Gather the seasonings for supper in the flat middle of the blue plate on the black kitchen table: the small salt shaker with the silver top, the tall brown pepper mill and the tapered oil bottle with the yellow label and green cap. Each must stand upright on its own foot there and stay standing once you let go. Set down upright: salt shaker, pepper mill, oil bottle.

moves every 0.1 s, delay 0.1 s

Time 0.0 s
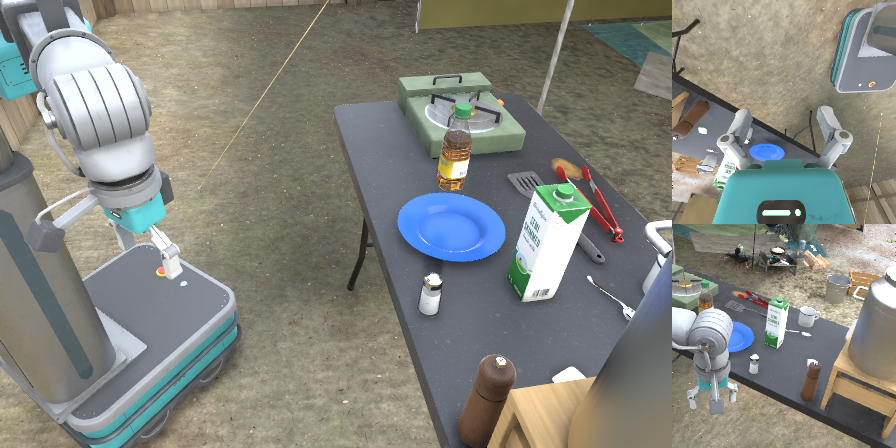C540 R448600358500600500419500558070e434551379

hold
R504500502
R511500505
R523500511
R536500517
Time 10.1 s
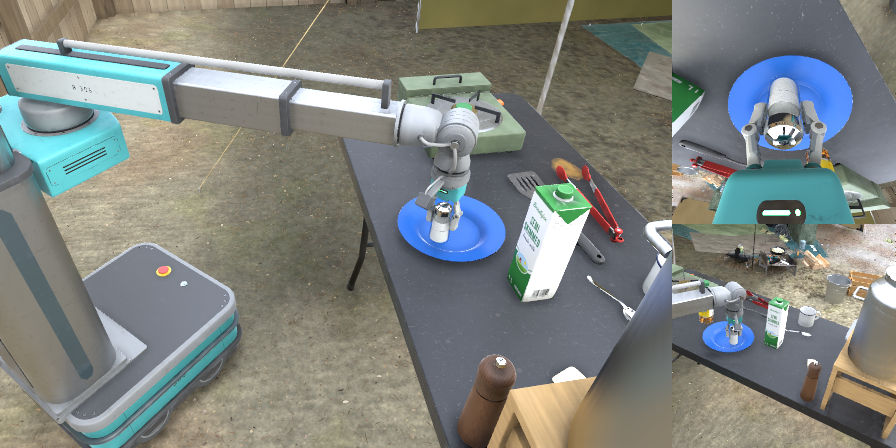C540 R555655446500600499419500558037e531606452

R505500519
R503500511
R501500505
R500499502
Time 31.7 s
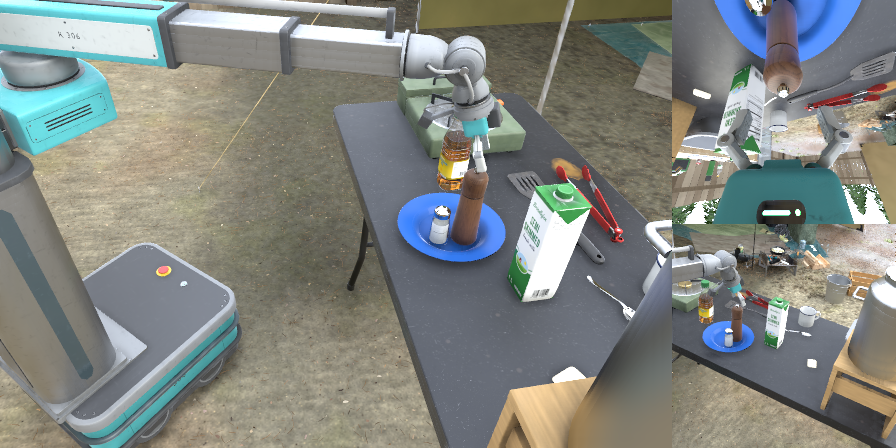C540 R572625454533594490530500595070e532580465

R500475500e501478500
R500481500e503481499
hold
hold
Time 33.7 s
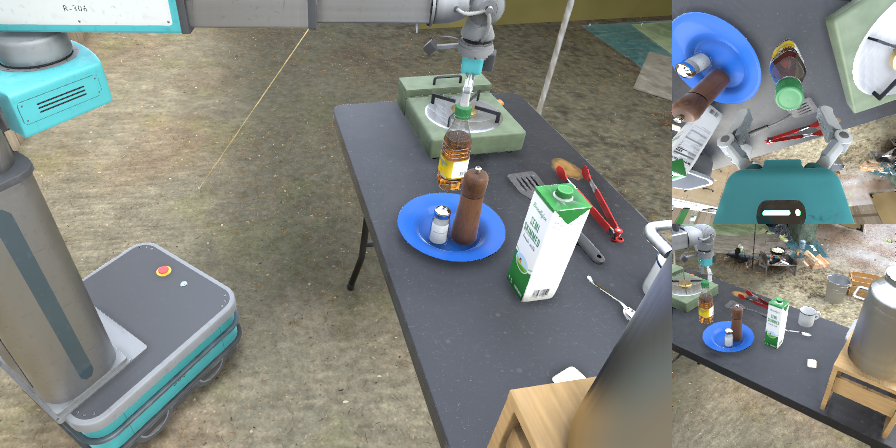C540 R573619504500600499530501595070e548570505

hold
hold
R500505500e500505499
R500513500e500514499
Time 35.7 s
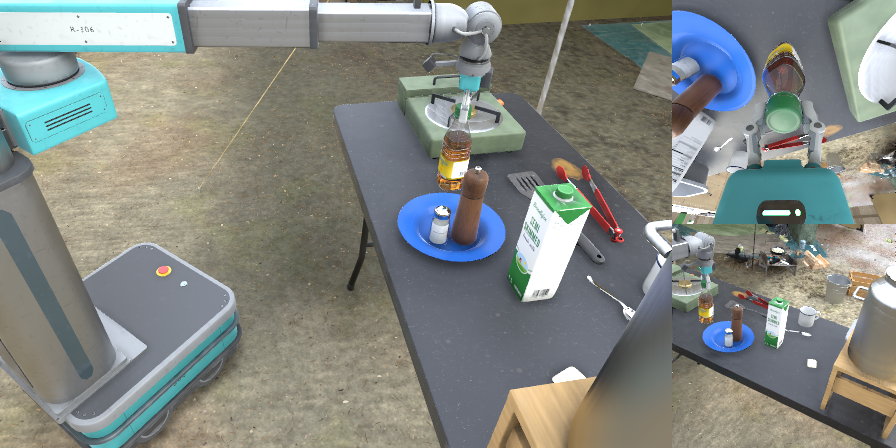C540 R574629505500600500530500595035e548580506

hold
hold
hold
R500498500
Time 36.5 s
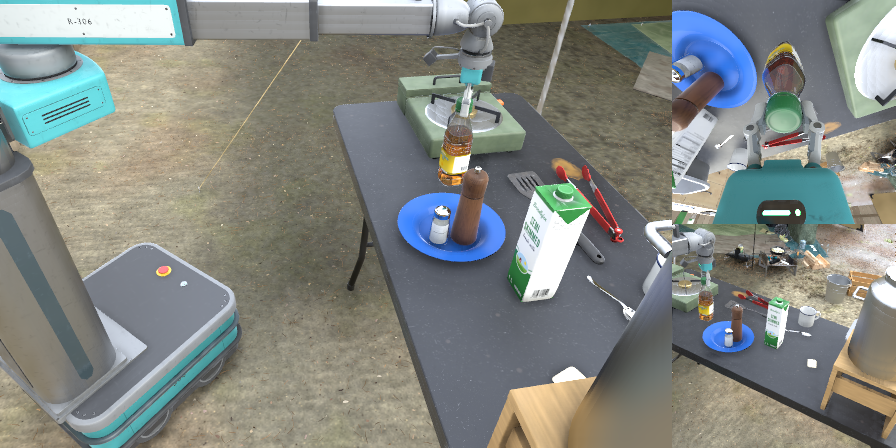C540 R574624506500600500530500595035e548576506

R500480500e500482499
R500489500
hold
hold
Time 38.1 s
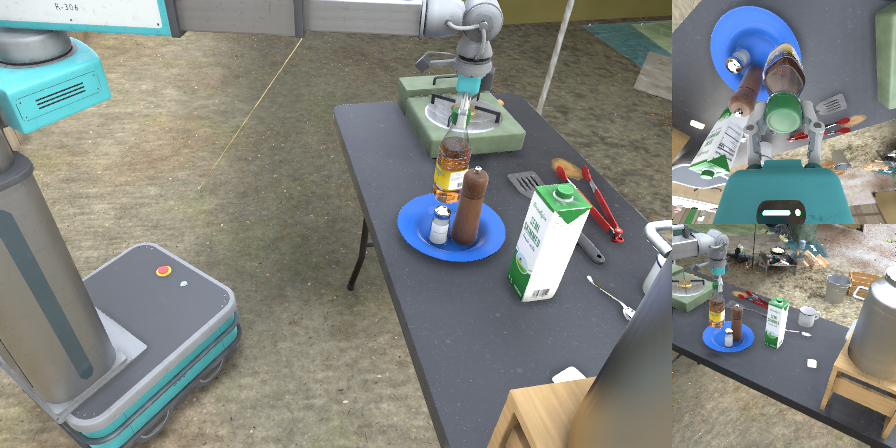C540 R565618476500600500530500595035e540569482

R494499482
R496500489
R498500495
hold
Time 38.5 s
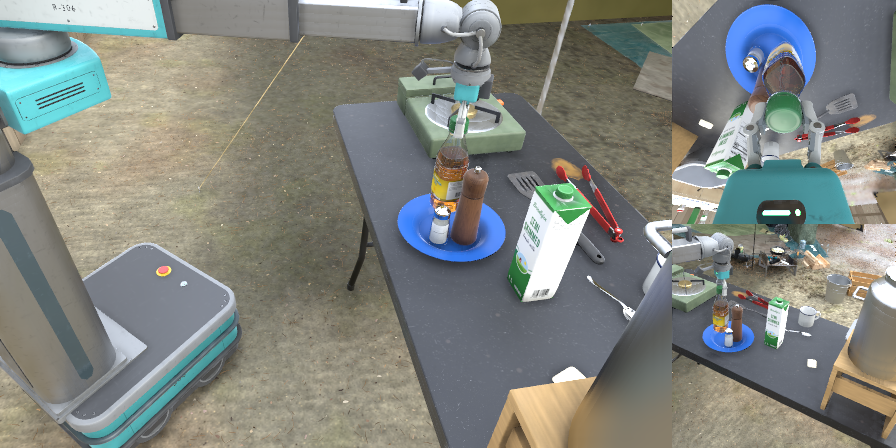C540 R563618469500600500530500595035e538569474

R500499500
hold
R500500500
R500504500e500506499
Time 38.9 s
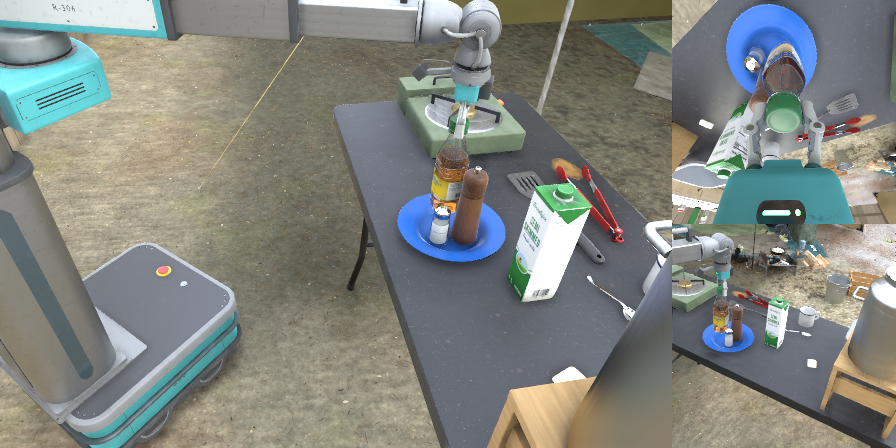C540 R563618469500600500530500595035e538569474

R500513500e500514499
R500520500e499520499
R499522500e499522499
R499518500e499520499
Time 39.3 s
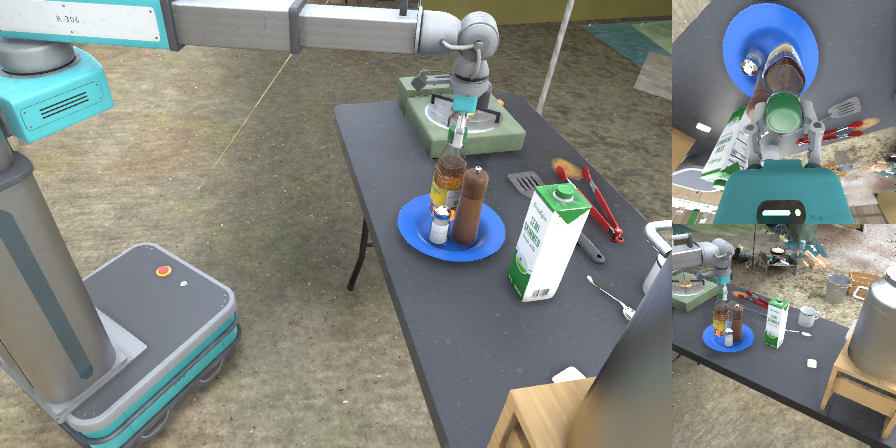C540 R563624469500600500530500595035e538574474

R500510500e500512499
Re500504500
hold
hold
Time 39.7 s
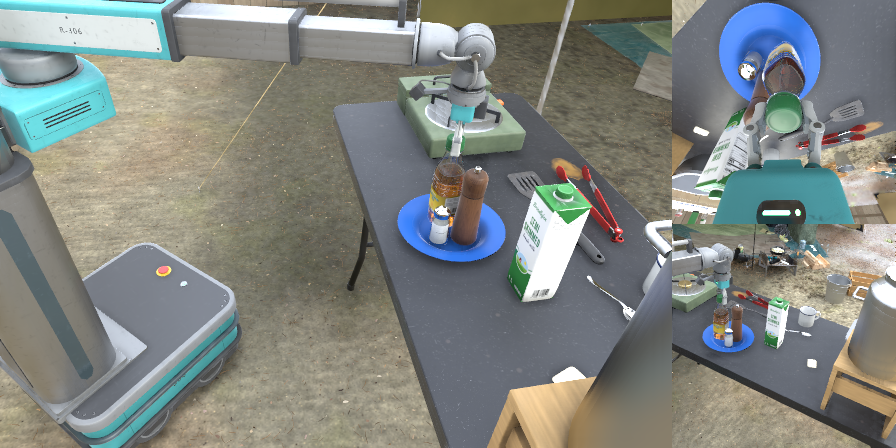C540 R562627469500600500530500595035e538579474

R500501500500500500535
R500502500
hold
hold
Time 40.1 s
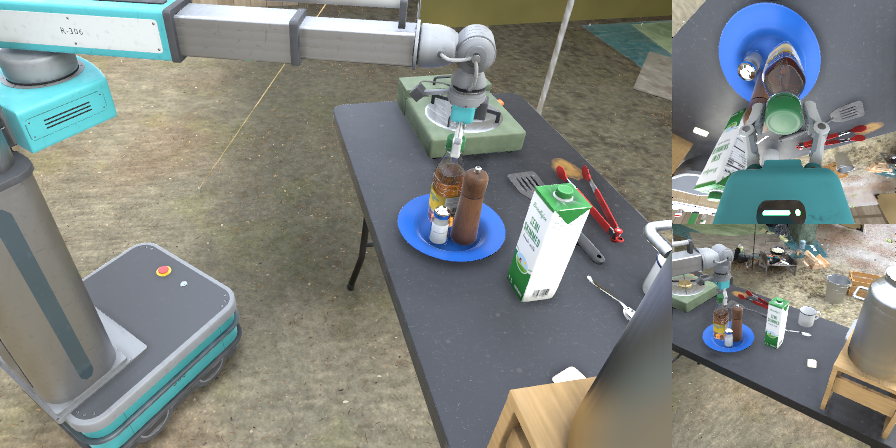C540 R563628469500600500530500595045e538579474

hold
hold
hold
hold
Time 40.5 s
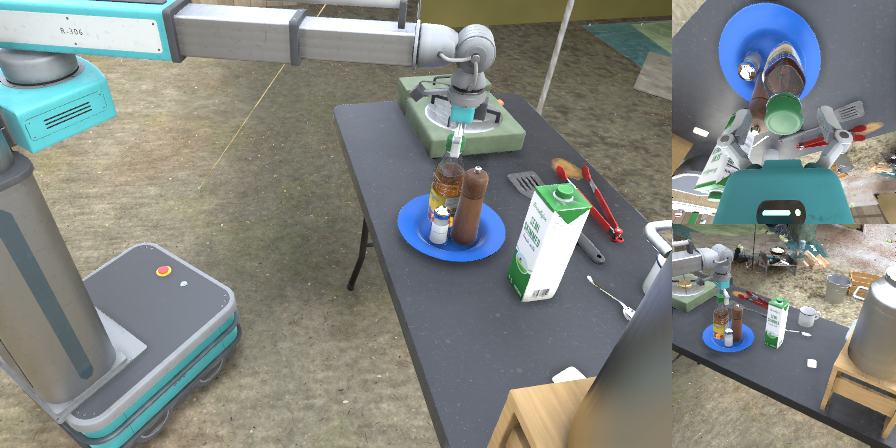C540 R562628469500600500530500595070e538579474

hold
hold
R500499500
R500495500e500495499
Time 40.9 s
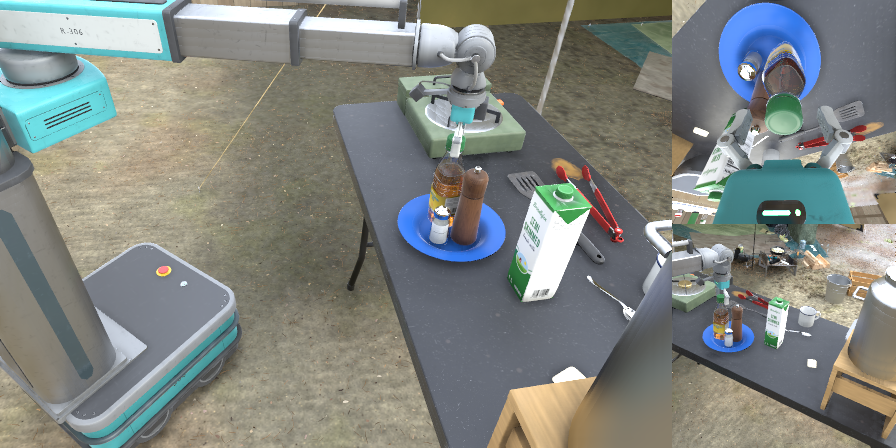C540 R563628469500600500530500595070e538579474

R500487500e500487499
R500479500e500481499
R500473500e500478499
R500471500e500478499
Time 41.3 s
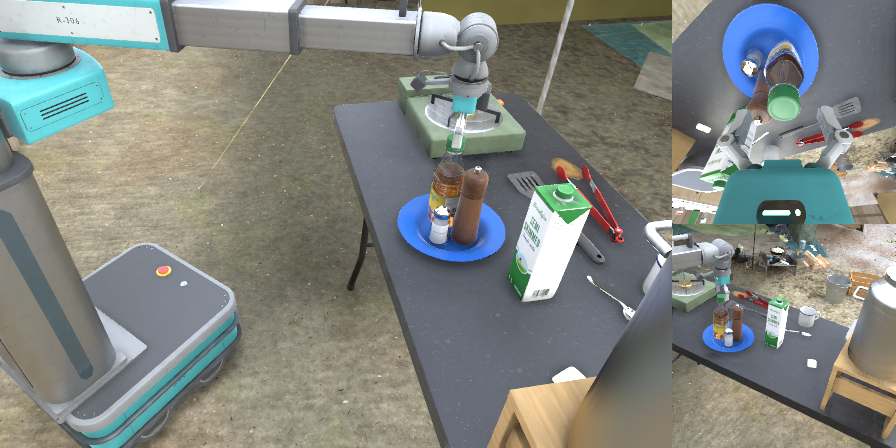C540 R563622469500600500530500595070e538574474

R500471500e500478500
R500471500e500478500
R500471500e500478500
R500474500e499478500
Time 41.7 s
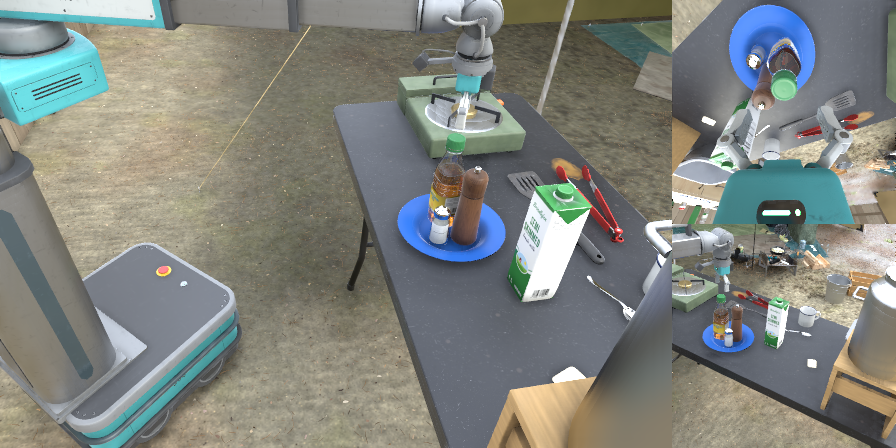C540 R563612469500600500530500595070e538564474

R500481500e499481499
R500490500e499490499
hold
hold
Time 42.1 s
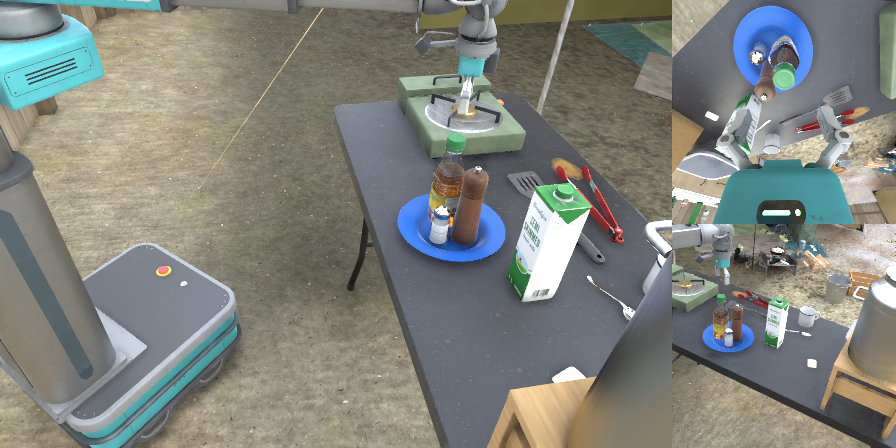C540 R563605469500600500530500595070e538556474

hold
hold
hold
hold
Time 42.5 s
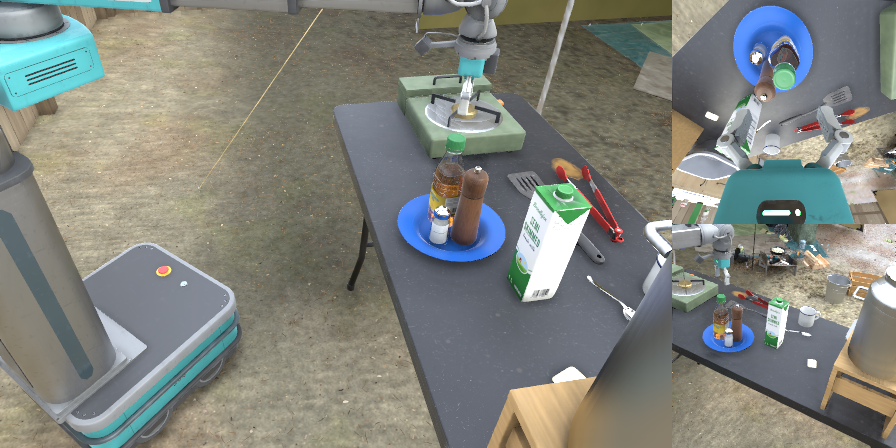C540 R563605469500600500530500595070e538557474

hold
hold
hold
hold
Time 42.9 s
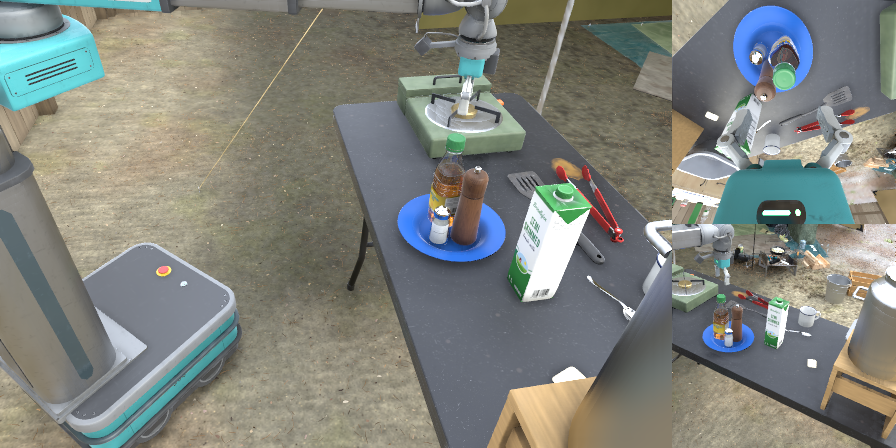C540 R563605469500600500530500595070e538557474

hold
hold
hold
hold
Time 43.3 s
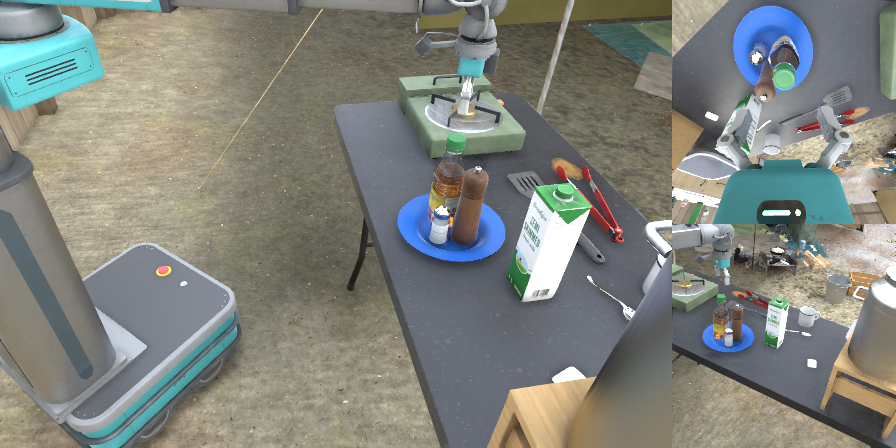C540 R563605469500600500530500595070e538557474

hold
hold
hold
hold
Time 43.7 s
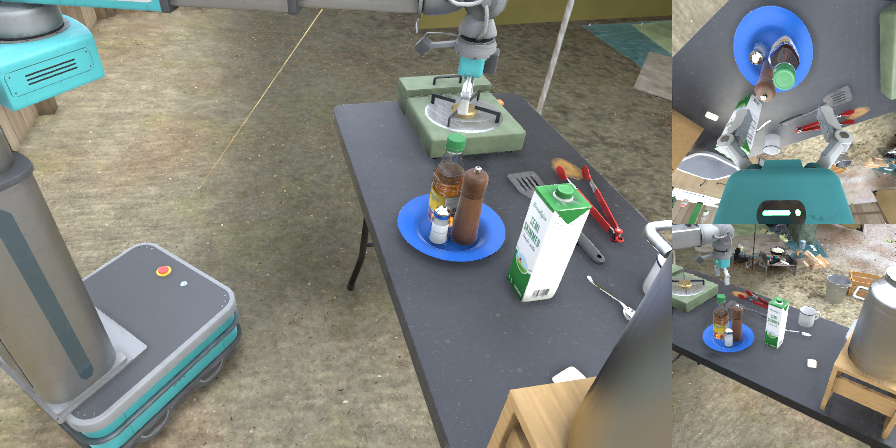C540 R563605469500600500530500595070e538557474

done
